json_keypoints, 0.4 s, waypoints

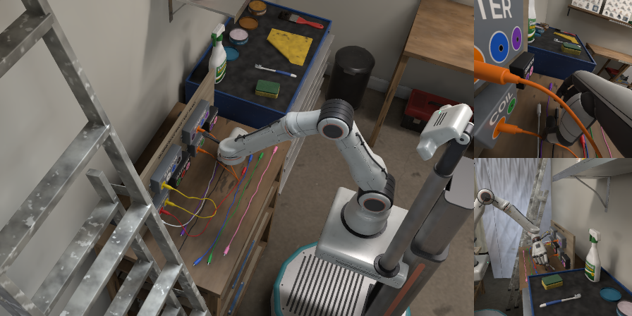R 651 -99 40, 34 -11 -93, -18 -98 5, 26, tips 23 33 155, 23 100 157, 9 62 106, -14 57 94, -30 56 84. Base. Camera 177 1174 1737, 20 -58 -79, -92 -38 5
{"arm": {"points": [610.1, -85.7, 152.0, 655.3, -76.3, 38.8, 647.0, -121.9, 41.2], "thumb": [23.2, 33.3, 154.5], "index": [23.3, 100.3, 156.8], "middle": [9.1, 61.8, 105.7], "ring": [-14.1, 57.2, 93.9], "little": [-30.4, 56.0, 84.2]}, "base": [0.0, 0.0, 0.000]}

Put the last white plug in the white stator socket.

{"arm": {"points": [647.7, -98.0, 112.4, 692.7, -88.4, -0.9, 684.4, -134.3, 1.6], "thumb": [23.1, 33.1, 154.5], "index": [23.3, 100.4, 156.7], "middle": [9.1, 62.0, 105.2], "ring": [-14.2, 57.3, 93.9], "little": [-30.0, 55.8, 84.3]}}
